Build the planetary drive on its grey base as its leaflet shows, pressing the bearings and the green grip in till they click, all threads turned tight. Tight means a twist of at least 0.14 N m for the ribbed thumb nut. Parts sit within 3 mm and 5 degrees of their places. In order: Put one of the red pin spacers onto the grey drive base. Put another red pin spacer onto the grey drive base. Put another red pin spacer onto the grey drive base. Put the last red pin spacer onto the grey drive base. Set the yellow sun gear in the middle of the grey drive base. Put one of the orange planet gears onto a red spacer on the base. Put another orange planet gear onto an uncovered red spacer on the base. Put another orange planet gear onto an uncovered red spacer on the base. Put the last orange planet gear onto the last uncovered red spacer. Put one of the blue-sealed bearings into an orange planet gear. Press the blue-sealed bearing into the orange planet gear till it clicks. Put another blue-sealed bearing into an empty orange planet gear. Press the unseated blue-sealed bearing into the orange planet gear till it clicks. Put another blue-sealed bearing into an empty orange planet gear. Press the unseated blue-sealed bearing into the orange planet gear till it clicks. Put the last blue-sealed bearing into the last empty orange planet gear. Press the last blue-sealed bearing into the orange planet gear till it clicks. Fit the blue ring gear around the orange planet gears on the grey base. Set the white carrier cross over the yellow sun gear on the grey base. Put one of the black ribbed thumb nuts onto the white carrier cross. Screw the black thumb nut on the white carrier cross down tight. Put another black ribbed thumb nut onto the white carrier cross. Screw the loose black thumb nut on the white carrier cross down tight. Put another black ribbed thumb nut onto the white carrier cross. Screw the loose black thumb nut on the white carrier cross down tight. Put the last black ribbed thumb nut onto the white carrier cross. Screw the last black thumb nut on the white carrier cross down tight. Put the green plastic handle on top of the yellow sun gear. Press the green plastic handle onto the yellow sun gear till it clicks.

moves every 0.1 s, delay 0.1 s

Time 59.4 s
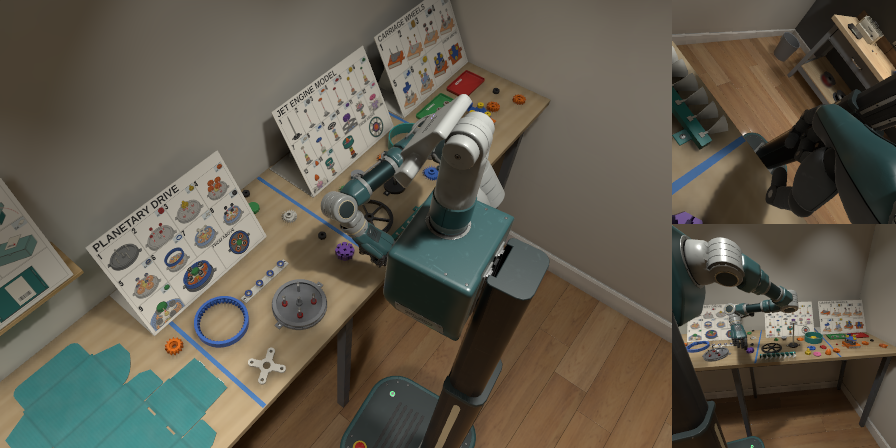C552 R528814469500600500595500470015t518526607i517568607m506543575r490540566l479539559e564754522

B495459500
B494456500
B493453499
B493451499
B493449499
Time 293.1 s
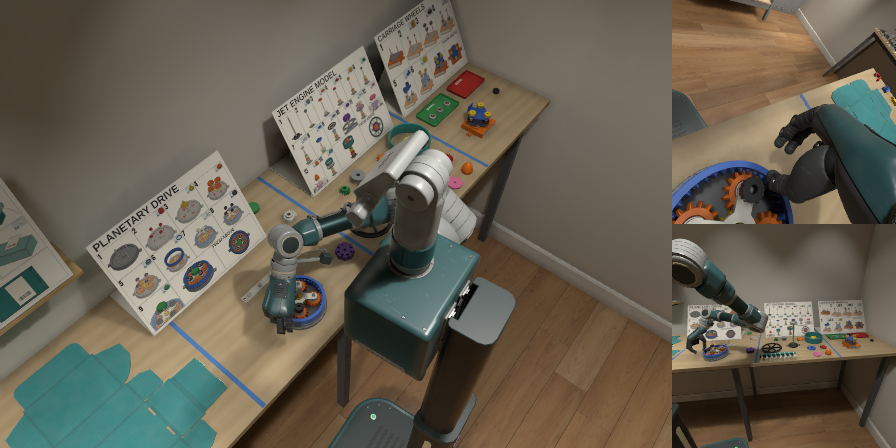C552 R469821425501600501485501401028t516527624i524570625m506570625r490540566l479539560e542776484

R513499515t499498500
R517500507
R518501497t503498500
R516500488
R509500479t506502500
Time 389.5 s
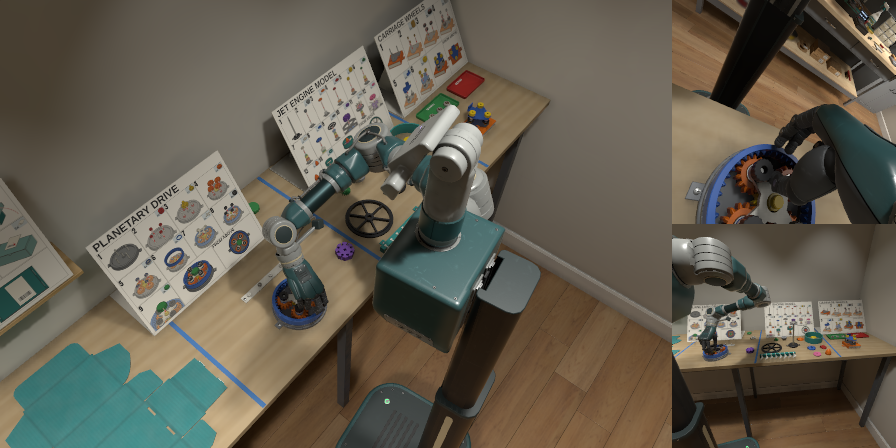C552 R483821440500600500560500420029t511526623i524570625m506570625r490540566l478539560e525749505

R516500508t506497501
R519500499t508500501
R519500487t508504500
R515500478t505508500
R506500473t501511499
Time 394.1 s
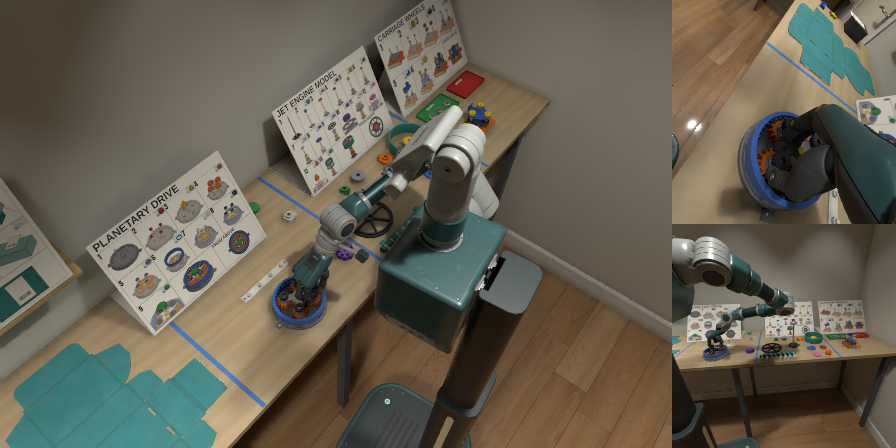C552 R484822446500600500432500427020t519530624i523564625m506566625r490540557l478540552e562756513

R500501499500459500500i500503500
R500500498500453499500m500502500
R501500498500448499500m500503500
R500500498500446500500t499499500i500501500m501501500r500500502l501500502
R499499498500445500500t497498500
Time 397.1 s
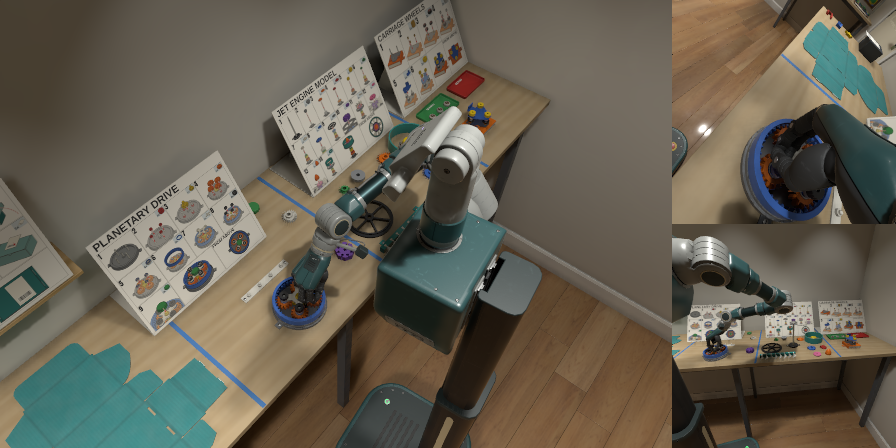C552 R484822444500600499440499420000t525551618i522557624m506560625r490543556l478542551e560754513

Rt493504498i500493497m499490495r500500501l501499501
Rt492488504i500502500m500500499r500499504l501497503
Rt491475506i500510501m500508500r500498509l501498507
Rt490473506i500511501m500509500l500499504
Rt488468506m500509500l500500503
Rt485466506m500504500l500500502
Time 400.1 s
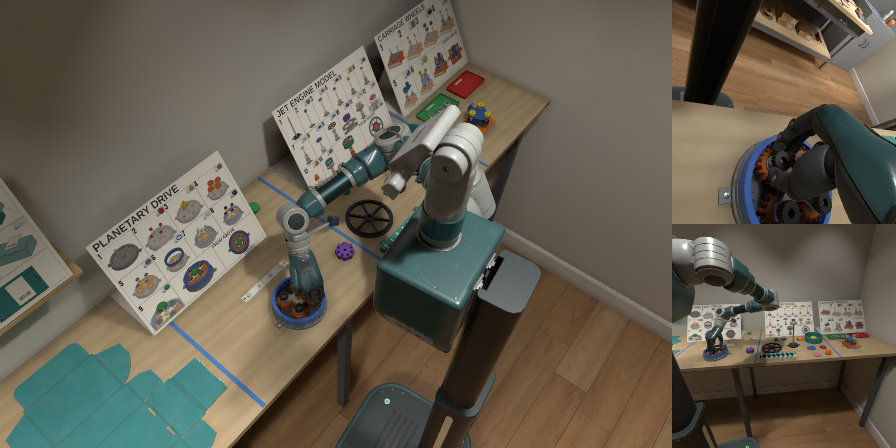C552 R484822446500600500530500405016t516531624i524561625m506563625r490540564l479540557e538753509

R500499499500530500500m499489495r500500497l500500498
R500499498501541500500t503524491i498488496m499487495l500500498
R499499499501546501500t506527489i497487495m499484493r500500497l500501498e535496509
R499499499500545501500t509530487i497486494m499483492r500500497l501501498
R499499500500536501500t512531486i496486494m498481491l500501498
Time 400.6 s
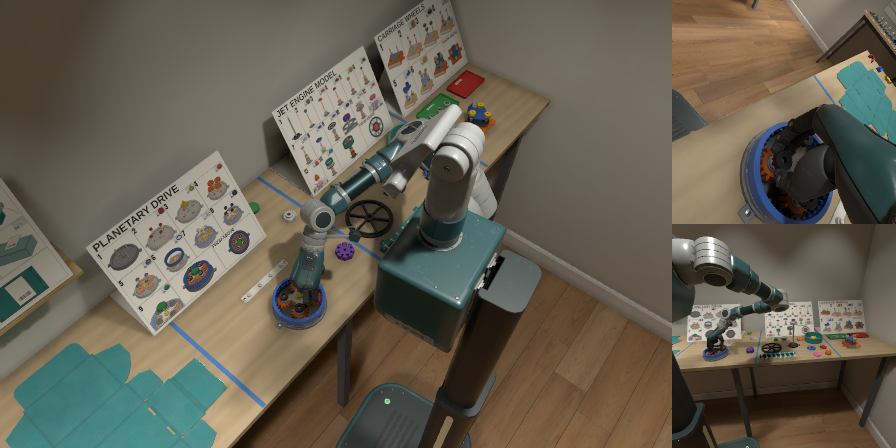C552 R484822446500600501466501406014t508533623i525559625m507565625r491540560l479540554e552752513

R498499500500524500500t515531486i497487495r500501498l500501498
R497499501500513500500t518531487m498479491
Rt521532486i498490496m498479490r499501499l500501498
Rt517531486i498492497r499501499
Rt514530487
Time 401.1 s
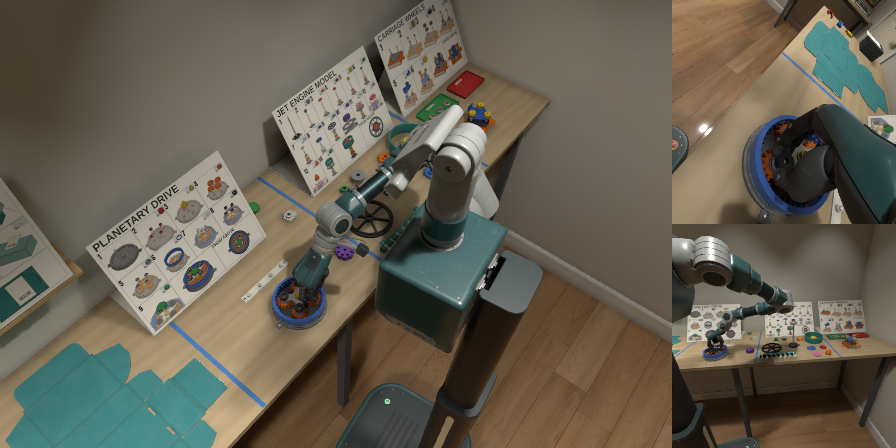C552 R485822445501600499440499420014t510532623i524556624m507566626r490541557l478542551e560753514

R495499503502502501500i498491497m498477490r500501499
R495499505502507501500t495515493i498491497m500483493r500502499
R497500507502512500500t494508497i498490496m500486494
R498500508502515500500t493506498i498489496m501489496
R499500507502514500500t492503500i499491497m500490497
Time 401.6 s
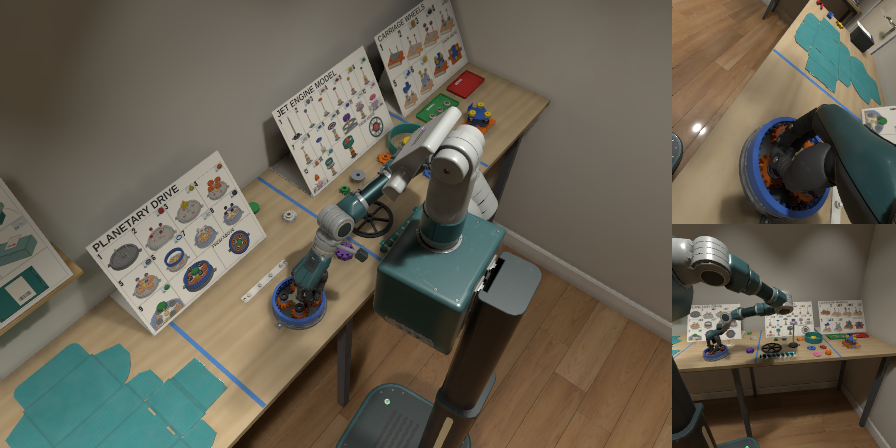C552 R484822444500600499434499425000t526550618i523556625m506560624r490543556l478542551e561755513

R499501507502509500500t491499501i499492498m500492497
Rt491495502i499494498m500493497
Rt490493503i499495499m500494498
Rt490491504i499496499m499495498
Rt490490504i499497499m499496498r500500501l500500501
Rt490487504i500500499m499499499r500499502l501499502
Rt489480505i500507500m500505500r500499504l501498505
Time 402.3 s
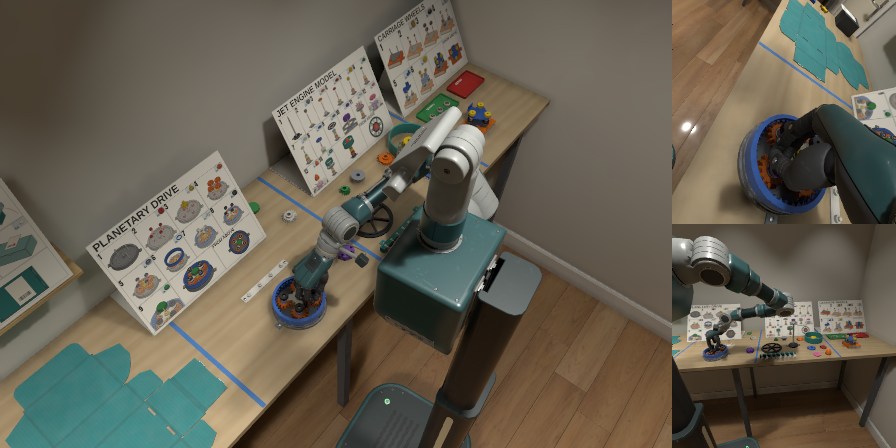C552 R484821444500600499424499435000t526549619i524558626m506561626r490543556l478542551e563757512

Rt489475505i500512500m500509500r500498508l501498507
Rt488473506m500509500r500498507
Rt485469506l500499504
Rt483468505m500502500r500500502l500500502
Rt491486500l500500501
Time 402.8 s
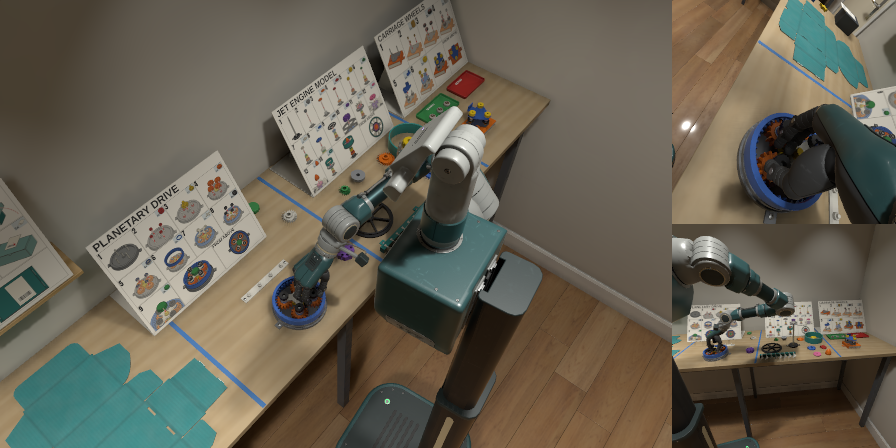C552 R484821445500600500424500435027t519528624i524570626m506570626r490540565l479539558e564756512

Rt500502500r500500501
Rt504508500
Rt504508500
hold
hold
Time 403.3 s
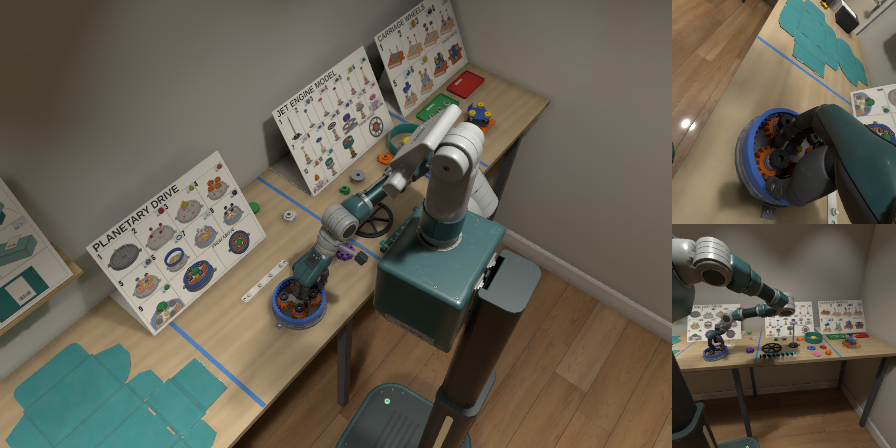C552 R484822446500600500424500435035t513520625i524570626m506570625r490540566l479539559e564756512

hold
R501500498500491500500
R502501498500480500500e484484507
R501501499500469499500
R500501499500462499500m501502501
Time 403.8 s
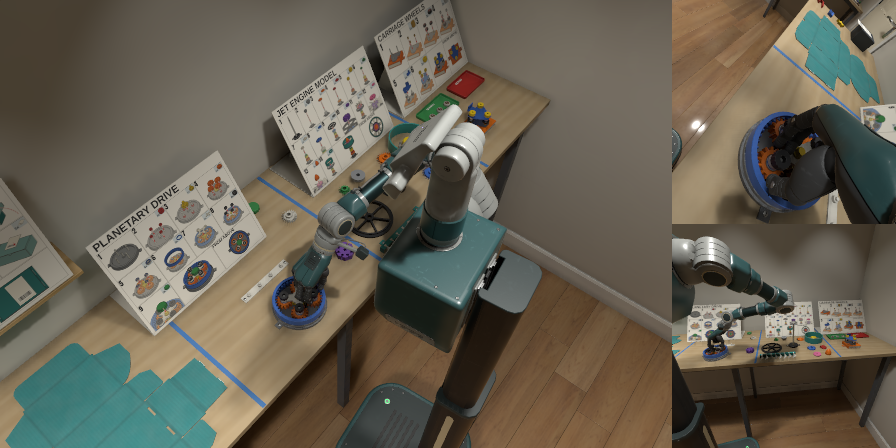C552 R484822446500600500438500421032t515523625i524570626m506569625r490540566l479539559e561753514

R499501498500456500500t500505500i500494500m501497501
R500500498500450500500t500510500m500492501
R500499498499450500500t500511500i500494500m500495500
R499498498499461500500t500505500i500494500m500499500
R500499498500475499500t500503499i500497499m500496498
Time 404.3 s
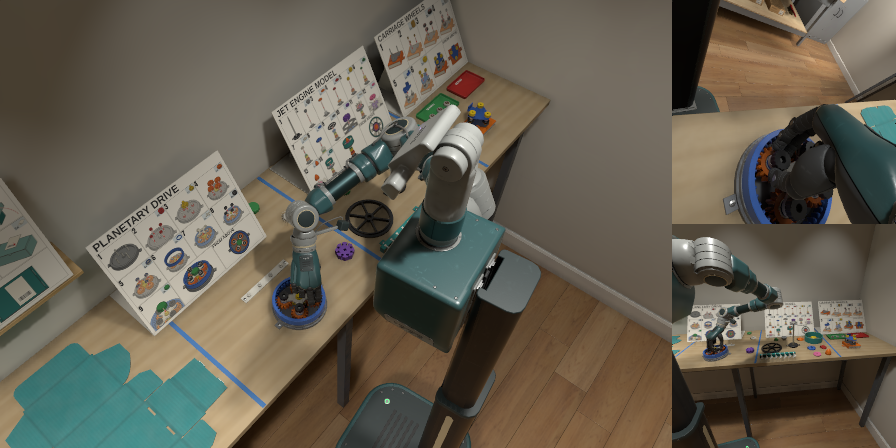C552 R483822446500600500516500401020t516530625i524564626m506565626r490540566l479539559e542750512

R501500498501488500500t500517494i499491497m499489496r500500498l500500499
R500500499501500500500t501530488i498487495m499484494r500500497l500500497e497497500
R500499498500510500500t501528488l501500497
R499499498500521500500t500524491i498491497m500487495r500500497
R499499498500534500500t500525490i498491497m500486494r500500497l501501498
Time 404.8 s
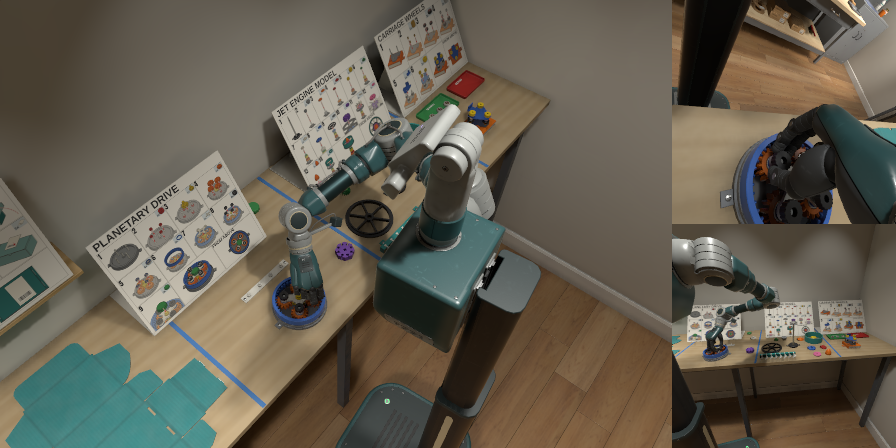C552 R484822446500600500522500402015t516532624i524560625m506563626r490540563l479539557e538750511

R498499498501543500500t502528488i497489496m499484493l501500498
R498500499501547501500t505531486m499482491r500500497l500500498
R497499500500544501500t508531486i497489495m498481491l500500498e530496507
R497499500500534501500t511530487r500501497l500500498
R496499501500522501500t515528488i498490496l500501498
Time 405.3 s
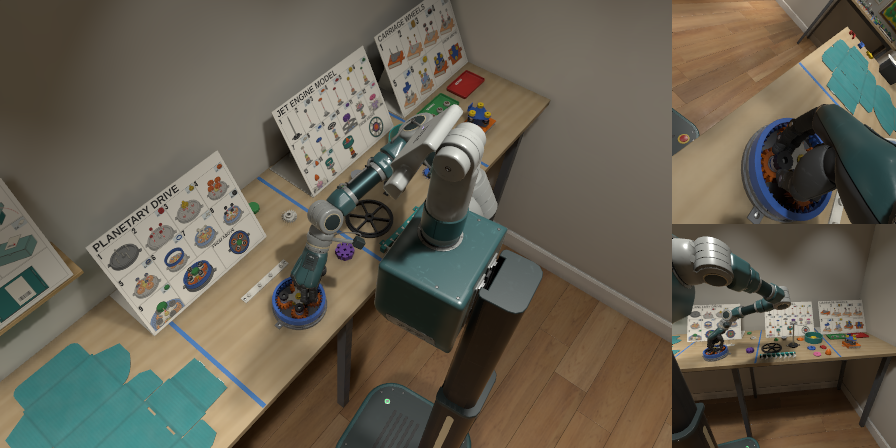C552 R484822446501600500456501410014t506533623i524559624m507565626r490540560l479540554e553749515

R495499502501511501500t518529488i498492497l500501498
Rt521529488i499494498m498481492r499501498
hold
Rt514529488i499495499m499480491r499501499l500501499
R493499503501504501500t505527489i498493498m499477489r500502499
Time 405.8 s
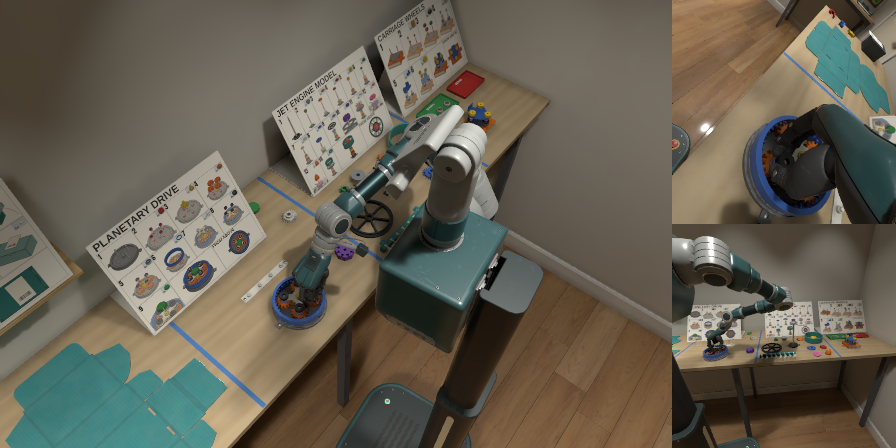C552 R485822445501600499440500420007t522539622i523556623m506566626r490542556l478541551e557750515

R494499505501510501500t494516493i498492497m499481492
R496499506501514501500t493507498m498485494
R497499507502515501500t492504499i499492498m497488495
R496499508502513501500t492501500i500494498m498489495
R495500508502508501500t492497502i500496499m498491497
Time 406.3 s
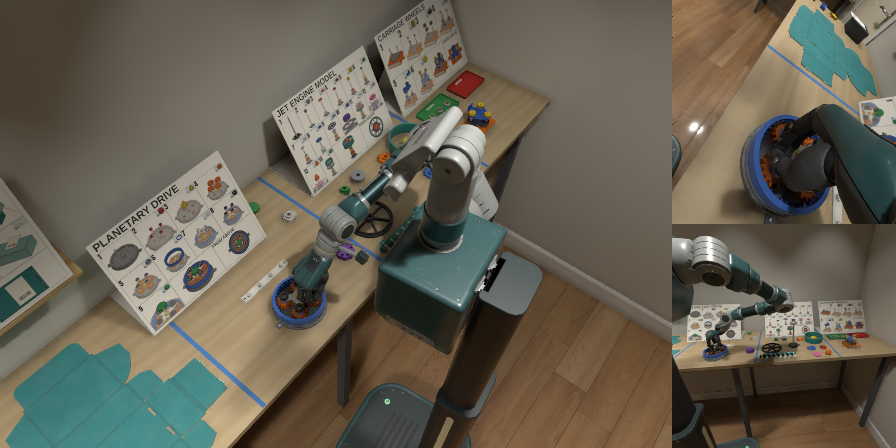C552 R484822444501600499427500431000t524549619i523557625m508562626r490543556l478542551e560753514

R495500509502504501500t492493503i500497499m498492497
Rt492492503i500498499m498493497
Rt491490503i500499499m498493497r500500501l500500501
Ri500499499m499494497r500499501
Rt491485504i500503500m499499498r500498503l500500503
Rt491479505i500509501m499504499r500498507l501497504
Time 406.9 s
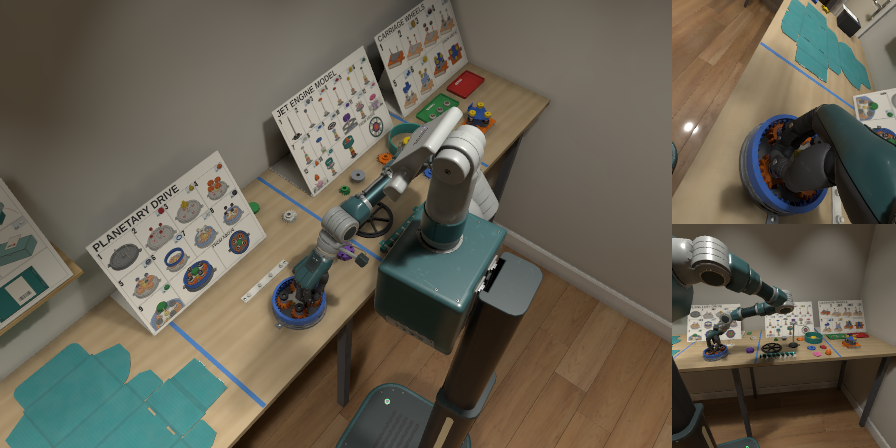C552 R484821444500600499425499434000t525548619i524559625m507563627r490543557l478542551e561754514

Rt490476505i500511501m499507499r500499505l501498505
Rt488473505m499506499
Rt485471505i500504500r500500502l500500502
Rt483468505r500500502l500500502
Rt486481501r500500502
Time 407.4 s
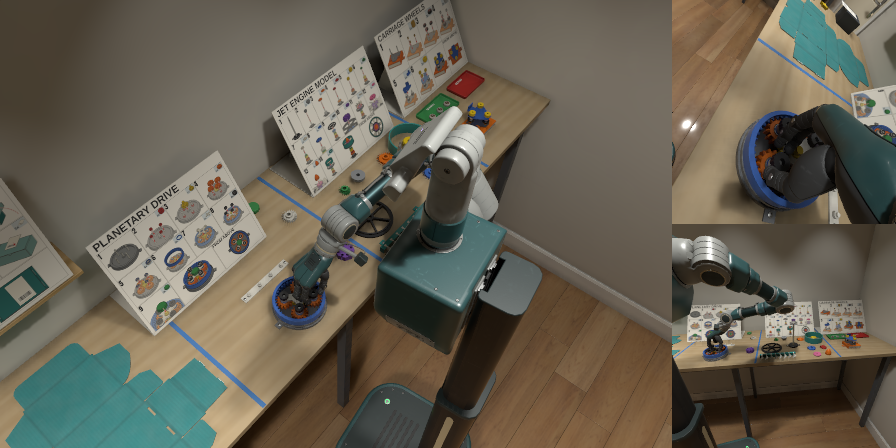C552 R484821445500600500424500435026t522529624i524570626m506570625r490541563l478540557e561754514

Rt499501500r500500502l500500502
Rt503509500
Rt505510500
Rr500499501l501500501
hold
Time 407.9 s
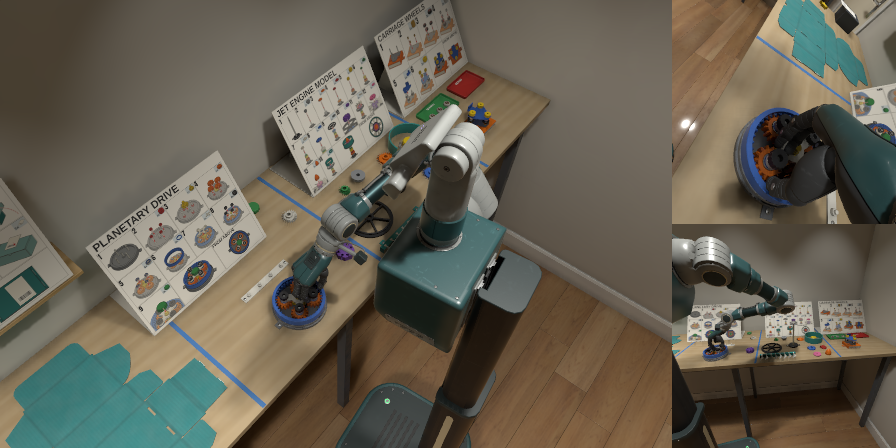C552 R483822446500600500424500435033t514521625i524570626m506569625r490541565l478539559e561753514

hold
R501492498t500501500m500502501
R501485498
R500481498
R500481499m500499500
R500488499
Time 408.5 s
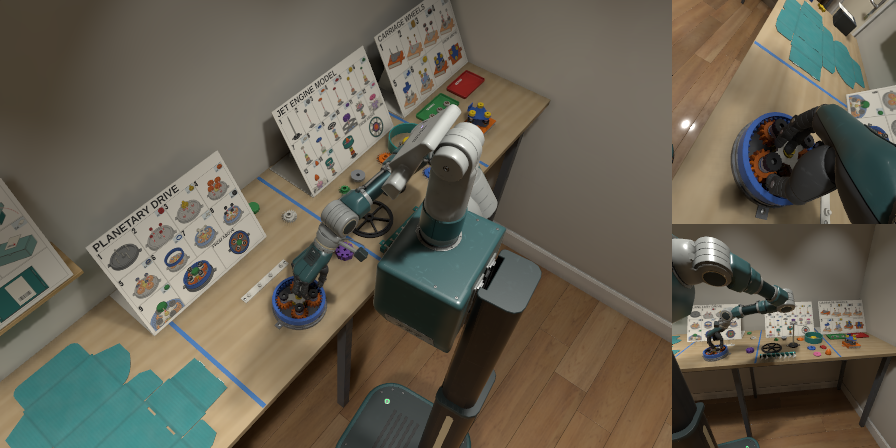C552 R483818446500600500424500435033t515523625i524570626m506571626r490540566l479539560e562752515

hold
hold
hold
Rt500496500i499506501m500496498
Rt500486501i497517502m499483486
Rt500474500i495528500m499476469
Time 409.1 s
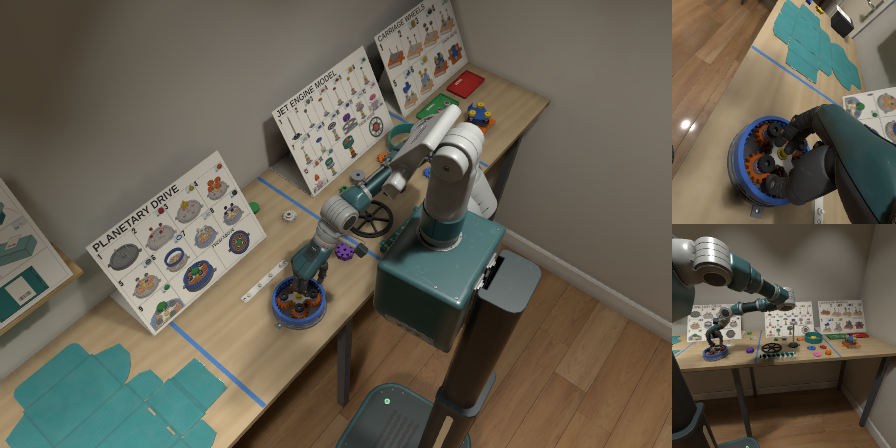C552 R483814446500600500424500435033t515522625i523571626m506569625r490540566l479539560e562750515

Rt501470498i495528497m500479456
Rt500477497i494519496
Rm501497483
Rt500496499m500499494
Rm500501496
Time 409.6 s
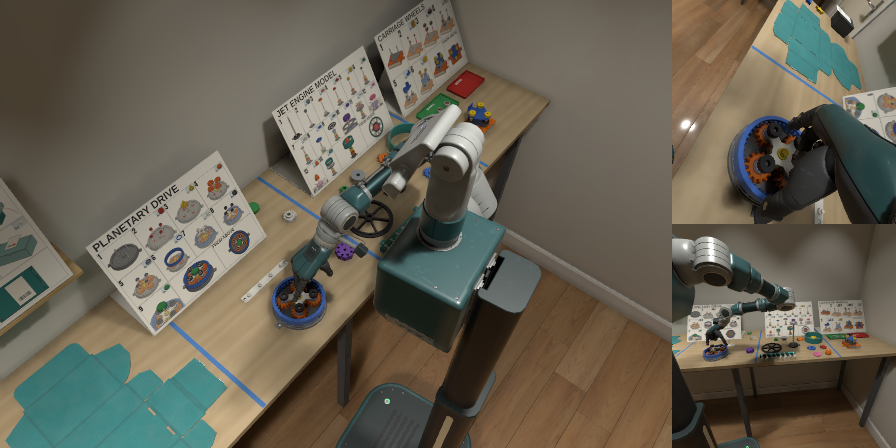C552 R483814446500600500424500435072t515488623i515606624m506543578r490540566l479539560e562750515

R500499499t500503501i500497501m500501497
R499496505500502500500t500508502i500492502
R496494515500505500500t500511501i500489501
R493494529500517500500t500512501i500488501
R489496542501530500500t500510498i500488494
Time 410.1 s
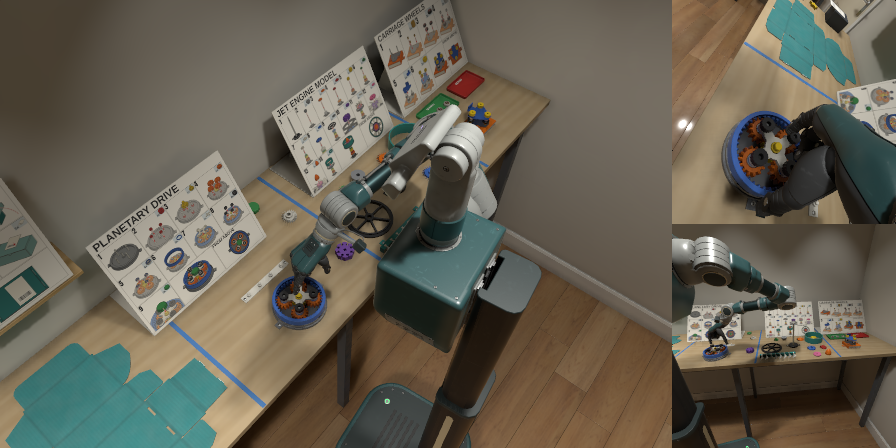C552 R482812451500600500420500440058t515497625i515596625m506544575r490540566l479539560e563749516

R487498550501539499500t500509493i500488487
R485498555500544500500t500511486i501488483
R484499557501547500500t501510484i500497492e508504498
R482500557501547500500t500504491i500497494
R477499557501544500500i500500499
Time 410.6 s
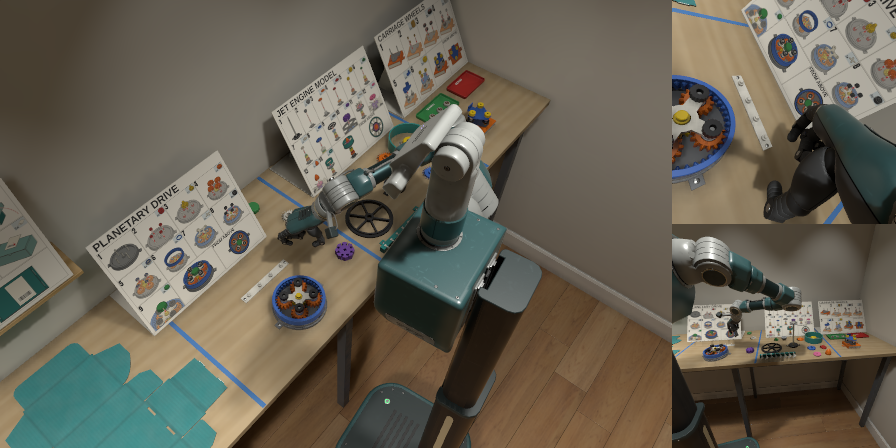C552 R476811477501600500400501504033t516513612i516579610m506544575r490540566l479539560e572749515

R474500556501539500500t500504500i501495498m500500499r500500499l500500499
R469500554501524500500t500502498i500500499m500500499r500501500l500499500
R464500552501509500500t500506499i500496499m500500499r500500499l500500499
R458499549t500500498i500501499m500500501r500500501l500500501e469496500
R454501545m500500501e462497497
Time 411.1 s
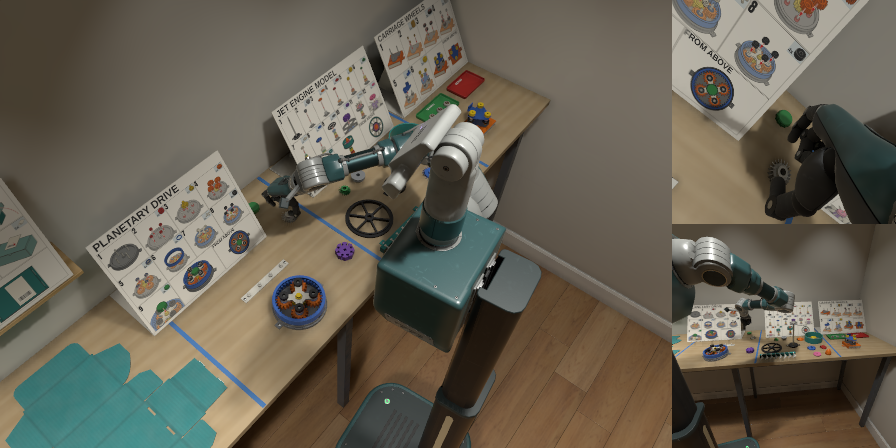C552 R461811507501600499417501555028t516517608i516577608m506544574r490540566l479539560e562753514

R452507541i500502500e456501492
R454517536e455506487
R468531524l500500499e464511485
R484541511e476515484
R495536503502500501500e486514487
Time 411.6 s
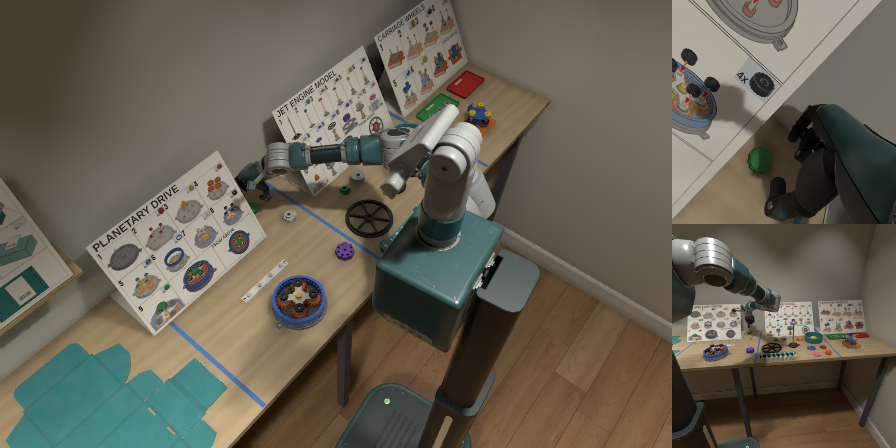C552 R438821529501600499417502555029t516516607i516578608m506544575r490540567l479539560e540755509

R499525499
R500512497
hold
hold
hold
hold
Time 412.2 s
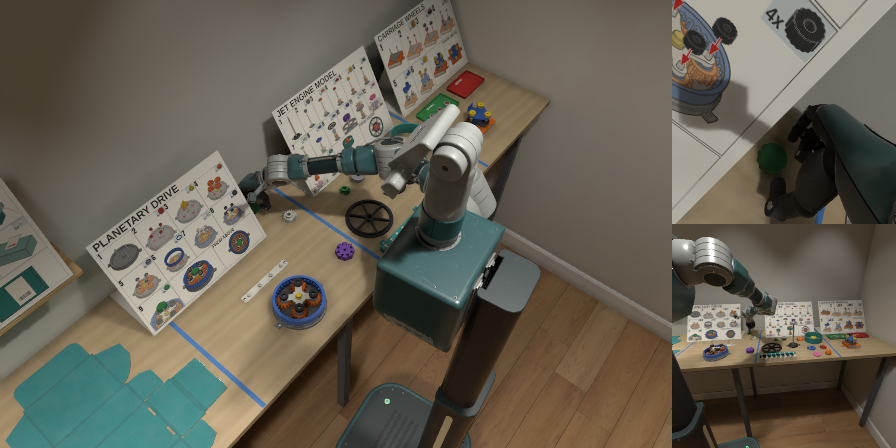C552 R437831530500600500417500555029t516516607i516578608m506544575r490540567l479539559e537759506

hold
R500499498
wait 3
R500503498
R499507498
R499512499
R499514499
R500512499
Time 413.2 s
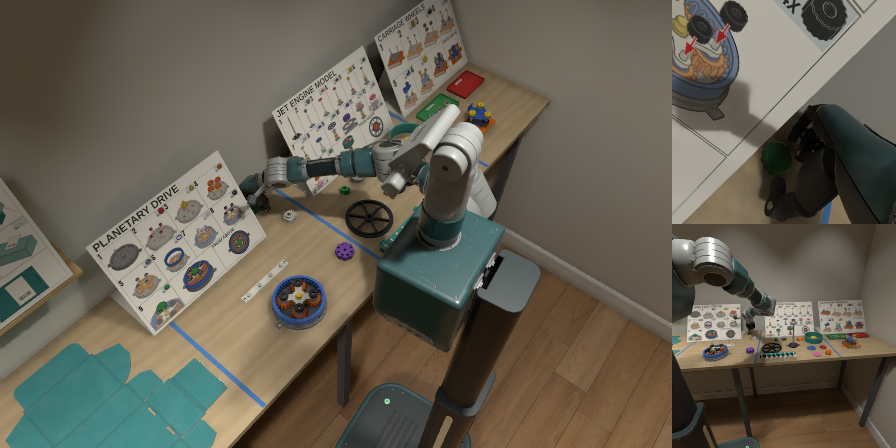C552 R436834529501600500417500555029t516516607i516578608m506544575r490540567l479539559e536760504

R500507499
hold
R501501498
Rt501502499i500497500
Rt501508499i501492500
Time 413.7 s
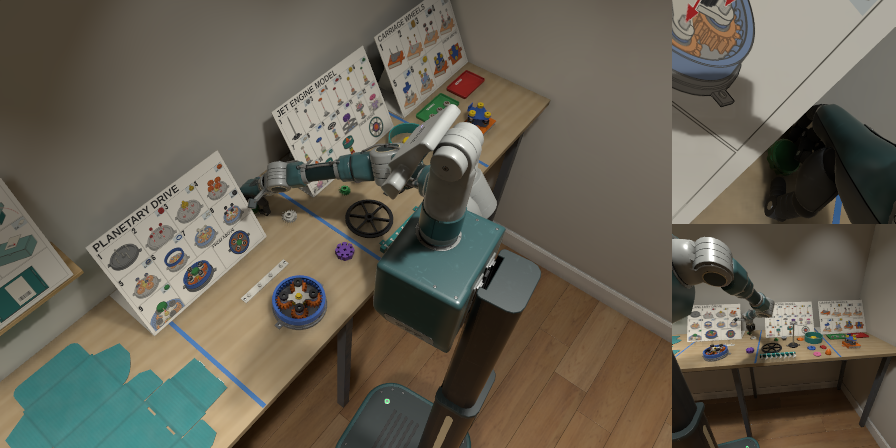C552 R436837530500600500417500555029t516516607i516577607m506544575r490540567l479539559e534762503

Rt500503500i500498500r500500499
Rt500504499i500496499m500500498r500500498l500500499
Rt501506499i501495499m500500497r500500497l501500497
Ri501493498m500500497r500500497
Rt501506499m500500497r500500497l501501497
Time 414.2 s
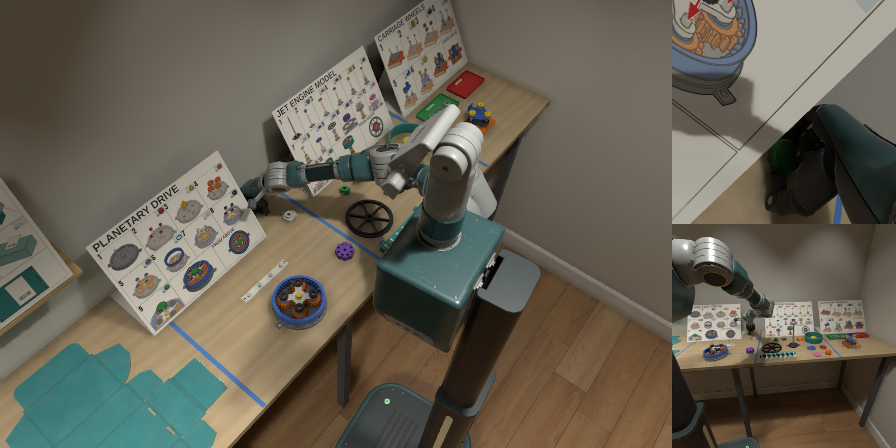C552 R436837530500600500417500555022t516522606i517573607m506544572r490540564l479539558e534762503

Rt500507498i501492498m500500497r500500497l501500498
Rm500500497r500500497l500500498
Rm500500497r500500497l500500498
Rm500500497r500500497l500500498
hold
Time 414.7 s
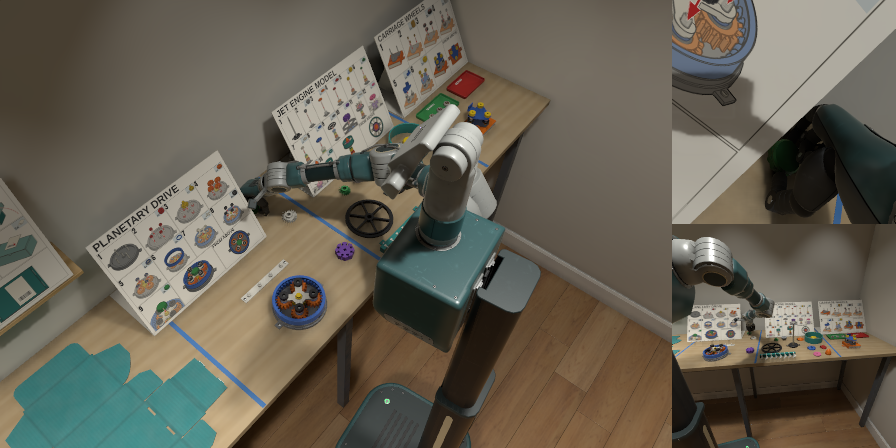C552 R436837530500600500417500555022t516522606i517573607m506544568r490540560l479540554e534762503

R501496498m500500497r500501498l500501498
R501492498
R500488499
R499485499m500501498r499501499l500501499
R500480499
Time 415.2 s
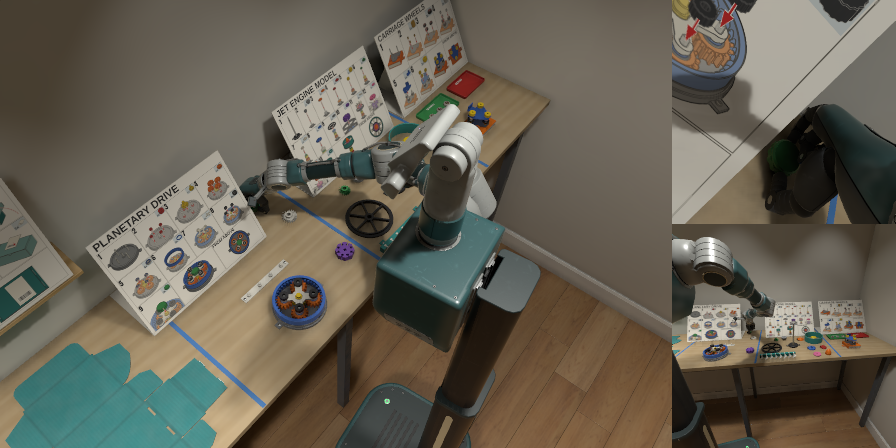C552 R436834530501600500417500555022t516521606i517573607m506544564r491541558l479541552e535761504

R501474497
R506467494r500501499
R513464487499502500500e518486514
R527469476500503500500e529489515
R540478465500504500500e538494513
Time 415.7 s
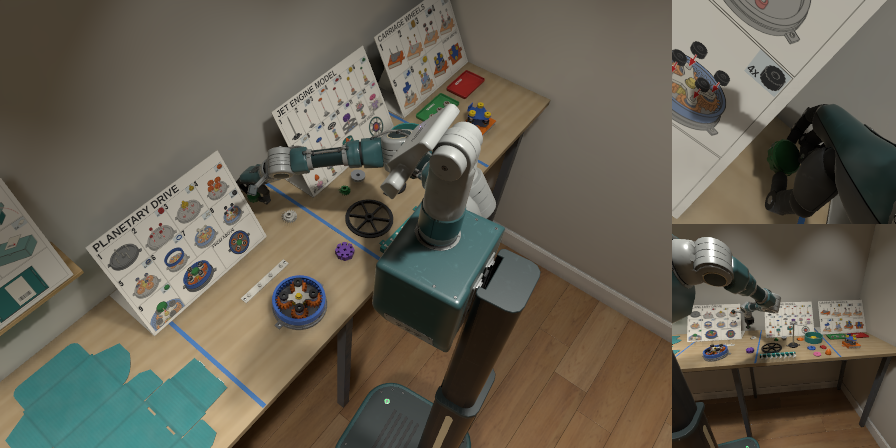C552 R440819526500600500418500557022t516521606i517572607m506545563r490542556l478541551e541756509

R547488458500504499500
R546495454499505499500
R540500449499505499500
R534501445500504499500
R527501441500503499500e507511495
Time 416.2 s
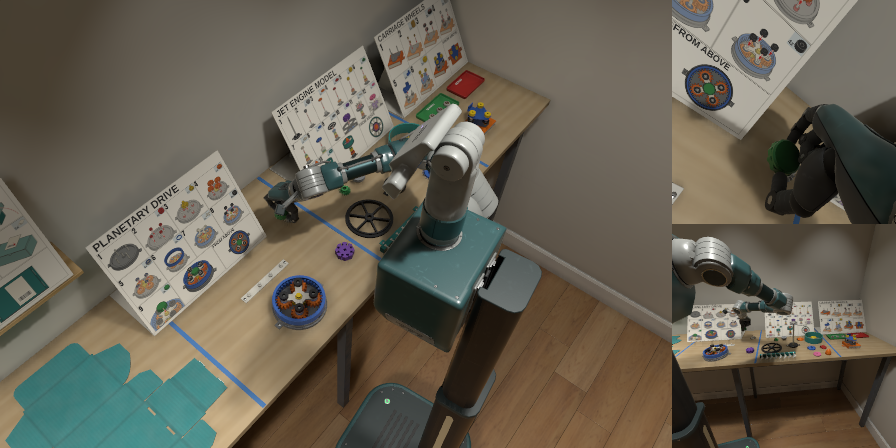C552 R461814506500600500422500563022t516521606i517572607m506545563r490542556l478541551e560756512

R522501438e498513493
R516501437
R512500436
R509501435
R507503436e474526476
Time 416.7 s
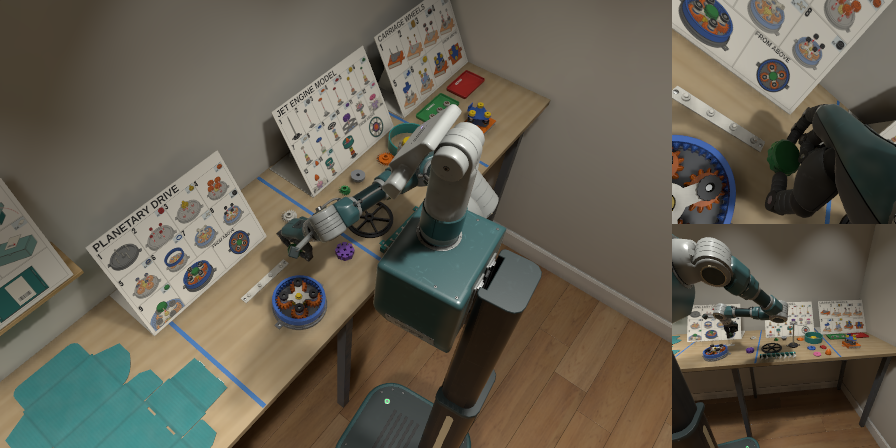C552 R472814470500600500424500565022t516521606i517572607m506545563r490542556l478541551e557765507

R506506442500500500500e475524474
R505509450e480522475
R504512467
R503513483
R501509494
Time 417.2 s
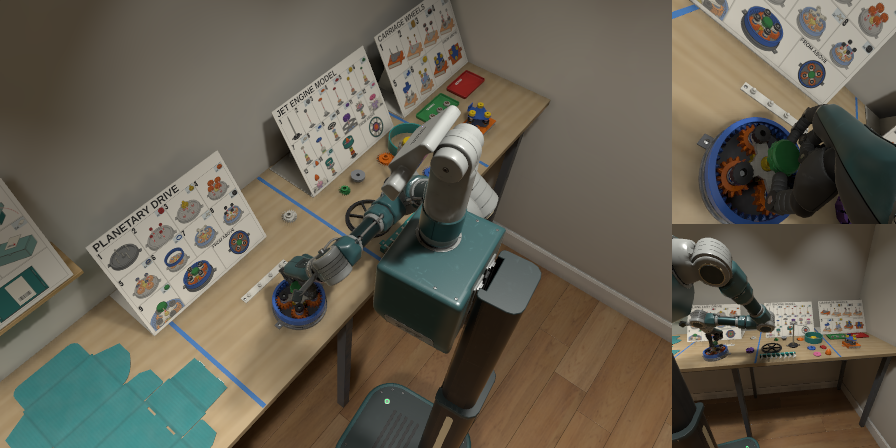C552 R474819446500600500424500565022t516521606i517572607m506545563r490542556l478541551e546778494

hold
hold
hold
R500504499499500501500
R500508499
R501506500499500501500
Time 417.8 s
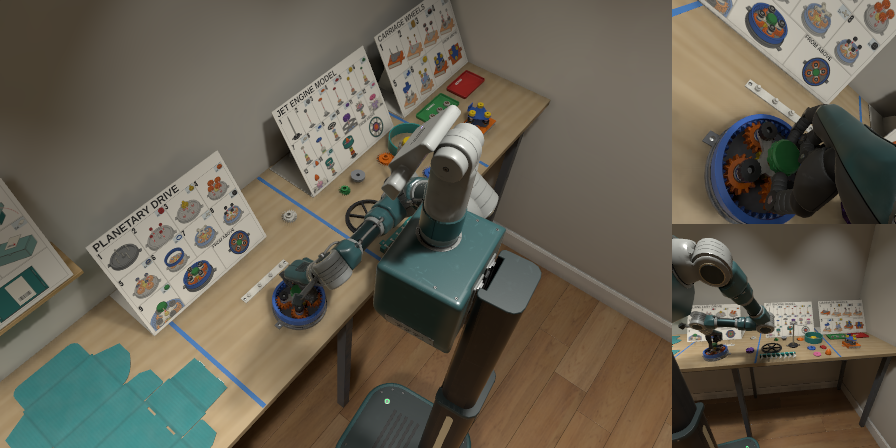C552 R474821445500600500424500565022t516521606i517572607m506545563r490542556l478541551e547779493

R500502499
R500500499
hold
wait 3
R500500500
hold
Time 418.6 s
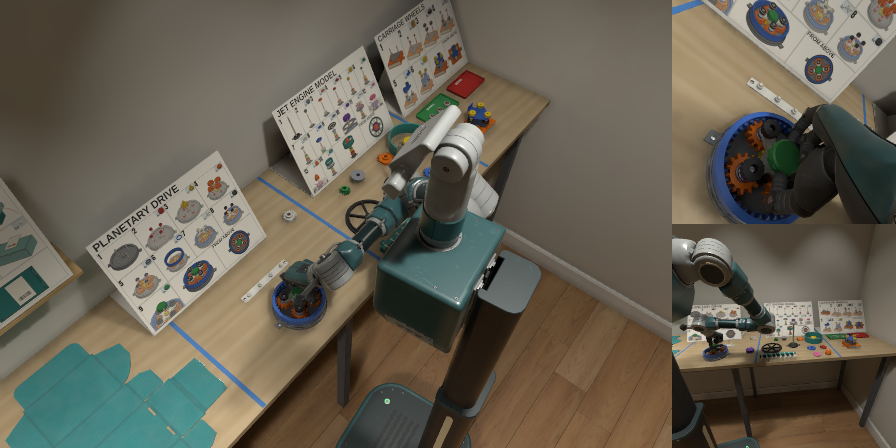C552 R474823445499600498424500565022t516521606i517572607m506545563r490542556l478541551e548779493

hold
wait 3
R500501499
R500503499
R500504499
R501503499
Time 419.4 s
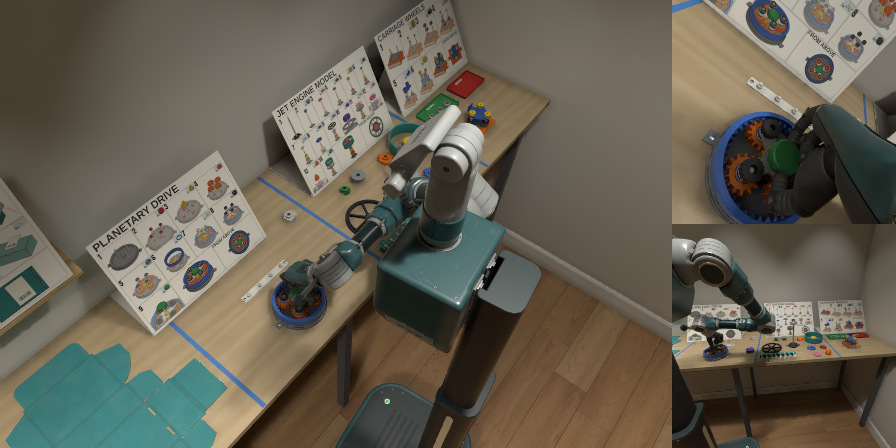C552 R474824445499600499424500565022t516521606i517572607m506545563r490542556l478541551e548779493

R501502498
R500502498
R500502499
hold
hold
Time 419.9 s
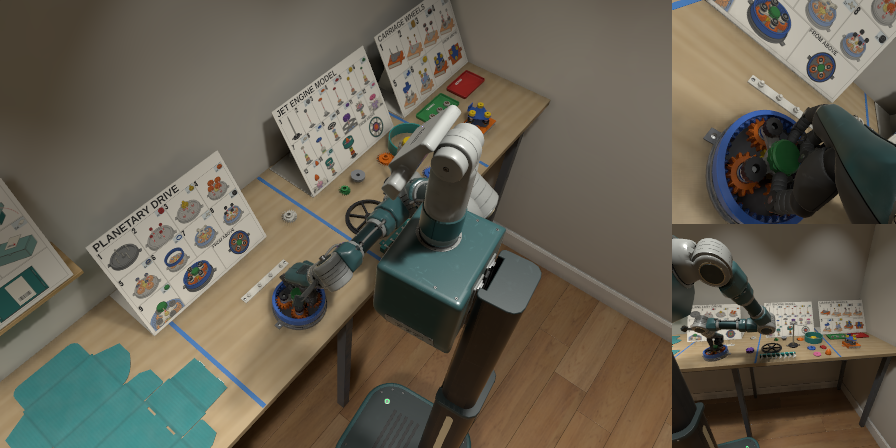C552 R474825445499600499424500565022t516521606i517572607m506545563r490542556l478541551e549779493

hold
Rt500504499i500496499
Rt500499500i500499500
Ri500501500
Rt500498500i500502500
Rt499498500i500502500
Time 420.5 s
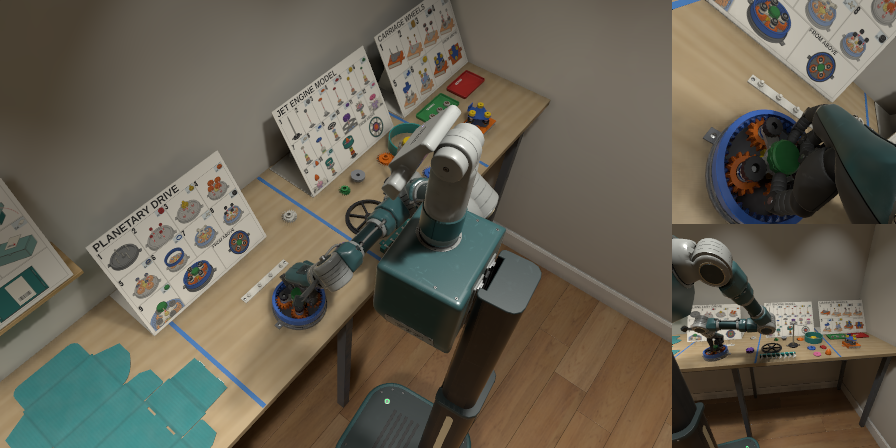C552 R474825446499600499424500565024t516520606i517573607m506545563r490542556l478541551e549779493

Rt499497500i500503500
hold
Rt500498500m500499505r500500503l500500503
R500497498m500500506r500499504l500499503
R500492498501500500500t500499500m500500506r500498507l501498506
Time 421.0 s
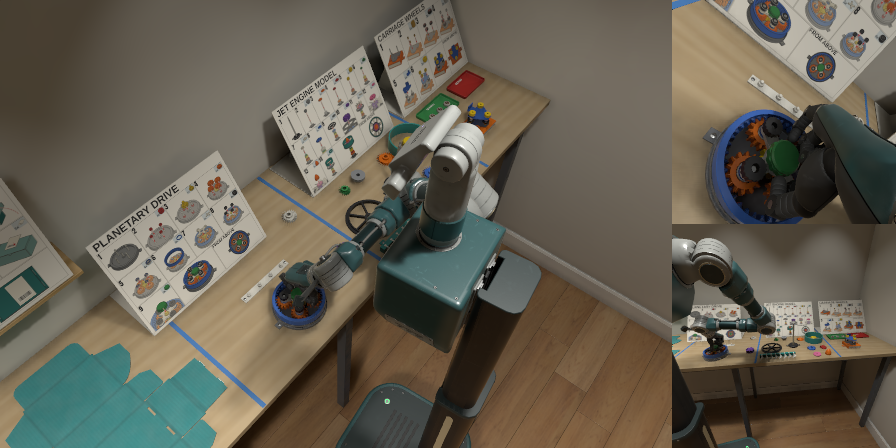C552 R474825446499600499424500565028t516517606i517577607m506545564r490542557l478541552e549779493

R501489499501500499500m500500506l500499503
R501488499501500499500m500499505r500499504l500500503
R500491499501500499500m500499504r500500502l500500502
Rr500500502
R500499499
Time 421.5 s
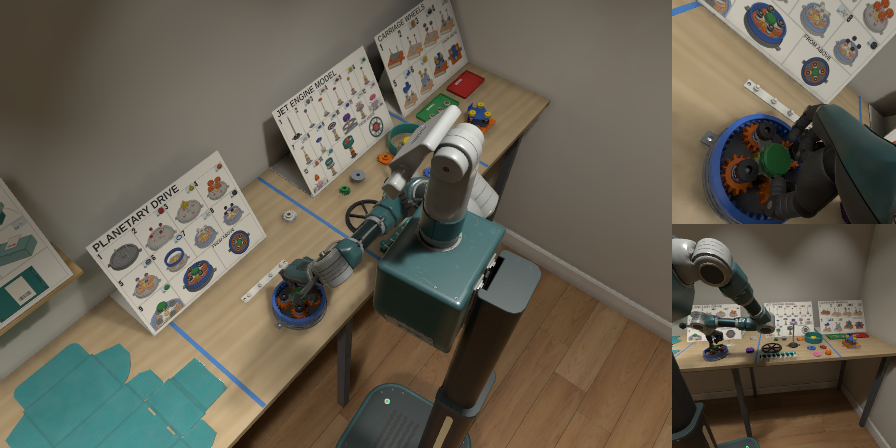C552 R475820446500600500424500565029t516517607i517577607m506544573r490540564l478540557e547779493

Rr500500501l500500501
Rt501505500i500495501l501499501
Rt502511500i501489501
Rt502512500i501488501
Ri501488500
Rt500505500i500494500
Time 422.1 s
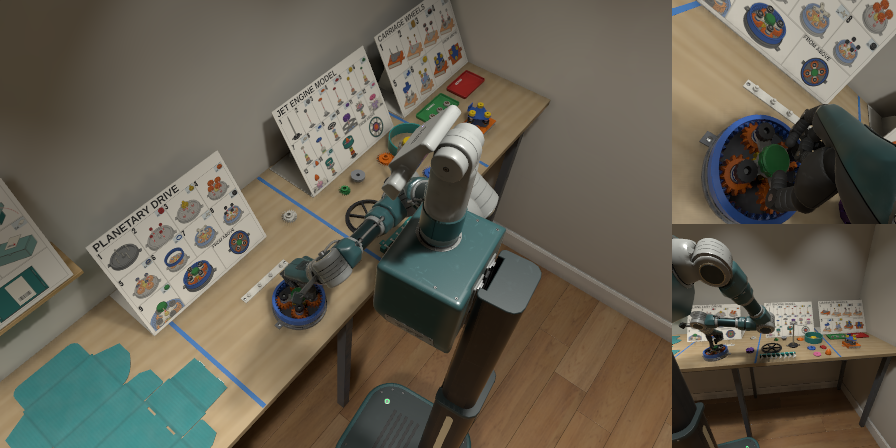C552 R474820446500600500424500565015t517525607i517568608m506543574r490540566l479539559e547779493

Ri501495500
Rt500505500
Rt500496499i501496498
Rt500499499i500499499
Rt500501500
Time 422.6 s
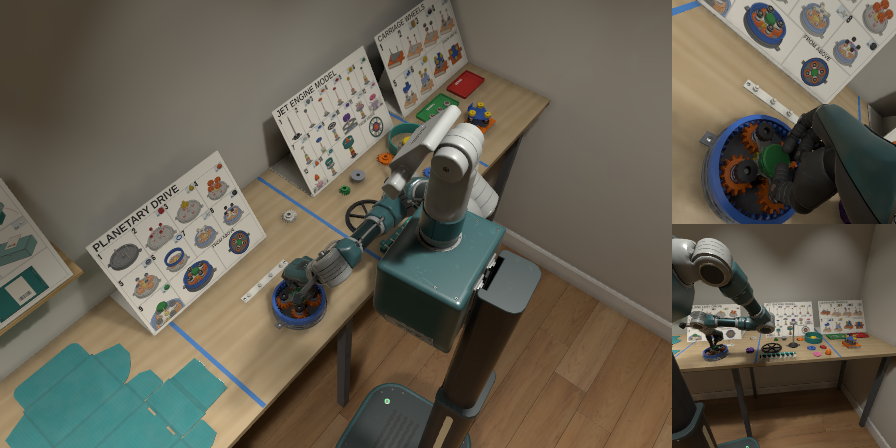C552 R474820446500600500424500565005t517532607i518560608m506543574r490540566l479539559e547779493

Rt500503499i500498499
Rt500501500i500500501
Rt500501500i500499500
Rt500503499i500498499m500500499r500500499l500500499
R501502499t500502500i500501500m500500501r500500501l500500501
